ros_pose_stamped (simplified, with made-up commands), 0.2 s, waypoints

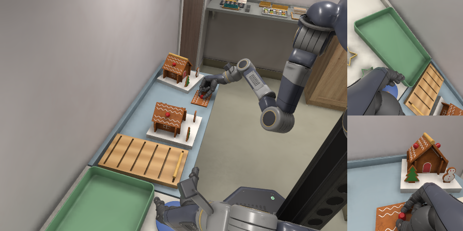R 409 -343 21, 41 42 -81, 72 -70 0, 5, tips 16 31 125, 16 59 126, 6 44 74, -10 40 65, -21 39 59. L 490 315 225, 13 -92 -37, -66 -36 66, 96, tips 15 12 123, 21 -106 124, 4 -106 125, -13 -107 122, -28 -104 102. Base. Camera 492 633 722, 4 -75 -66, -99 -10 5
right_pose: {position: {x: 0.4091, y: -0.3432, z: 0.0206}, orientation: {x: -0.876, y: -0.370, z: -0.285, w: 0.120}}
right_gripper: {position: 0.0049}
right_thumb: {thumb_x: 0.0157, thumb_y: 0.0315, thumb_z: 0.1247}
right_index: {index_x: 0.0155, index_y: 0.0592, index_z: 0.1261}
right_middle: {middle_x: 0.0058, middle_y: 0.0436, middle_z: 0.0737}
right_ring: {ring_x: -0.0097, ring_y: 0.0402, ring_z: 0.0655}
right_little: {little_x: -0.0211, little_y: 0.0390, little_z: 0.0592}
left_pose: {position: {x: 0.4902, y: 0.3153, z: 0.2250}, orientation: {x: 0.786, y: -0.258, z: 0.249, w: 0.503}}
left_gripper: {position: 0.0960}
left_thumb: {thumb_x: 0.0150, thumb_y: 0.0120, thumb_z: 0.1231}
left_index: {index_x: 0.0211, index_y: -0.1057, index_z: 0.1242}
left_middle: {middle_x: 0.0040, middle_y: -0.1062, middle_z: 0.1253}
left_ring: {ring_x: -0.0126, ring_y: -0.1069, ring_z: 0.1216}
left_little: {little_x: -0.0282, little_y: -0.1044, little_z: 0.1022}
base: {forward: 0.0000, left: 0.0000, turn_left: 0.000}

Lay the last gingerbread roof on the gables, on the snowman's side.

right_pose: {position: {x: 0.4095, y: -0.3433, z: 0.0204}, orientation: {x: -0.875, y: -0.371, z: -0.286, w: 0.119}}
right_gripper: {position: 0.0000}
right_thumb: {thumb_x: 0.0157, thumb_y: 0.0431, thumb_z: 0.1210}
right_index: {index_x: 0.0183, index_y: 0.0439, index_z: 0.1211}
right_middle: {middle_x: 0.0058, middle_y: 0.0437, middle_z: 0.0714}
right_ring: {ring_x: -0.0097, ring_y: 0.0402, ring_z: 0.0629}
right_little: {little_x: -0.0201, little_y: 0.0390, little_z: 0.0562}
left_pose: {position: {x: 0.4904, y: 0.3152, z: 0.2249}, orientation: {x: 0.786, y: -0.258, z: 0.249, w: 0.503}}
